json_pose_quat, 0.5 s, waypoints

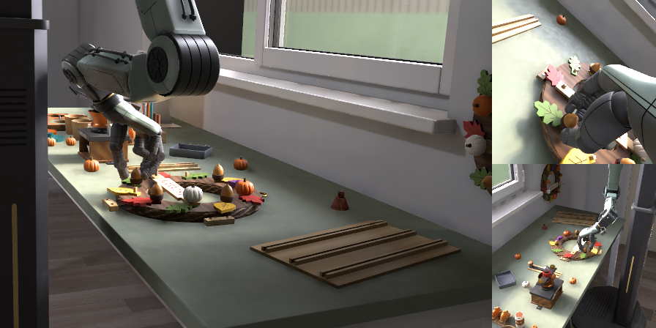R 169 145 58, -1 0 -100, 100 8 -1, 24, tips 20 34 149, 31 78 150, 8 76 150, -13 50 69. Base. Camera -261 -1231 380, 45 87 -20, 89 -45 5
{"arm": {"position": [0.169, 0.145, 0.058], "rotation": [0.003, -0.678, -0.735, 0.005], "gripper": 0.024, "thumb": [0.020, 0.034, 0.149], "index": [0.031, 0.078, 0.150], "middle": [0.008, 0.076, 0.150], "ring": [-0.013, 0.050, 0.069]}, "base": [0.000, 0.000, 0.000]}

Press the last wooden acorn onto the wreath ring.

{"arm": {"position": [0.180, 0.167, 0.079], "rotation": [0.000, -0.650, -0.760, 0.004], "gripper": 0.050, "thumb": [0.020, 0.023, 0.149], "index": [0.031, 0.092, 0.149], "middle": [0.008, 0.094, 0.149], "ring": [-0.013, 0.049, 0.077]}}
